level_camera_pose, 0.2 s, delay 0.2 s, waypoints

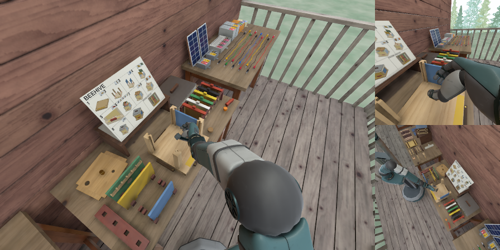R -32 657 459, -61 71 35, 47 -4 88, 30, tips 15 25 124, 21 69 125, 4 69 126. Base. Head 70 53. Camera 873, 0 79 61, 100 0 0
R492664365439571535547496588030t500500500i500500500m500500500 B500500500 E500500

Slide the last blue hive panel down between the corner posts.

R486663327438572531543498590030m500501500
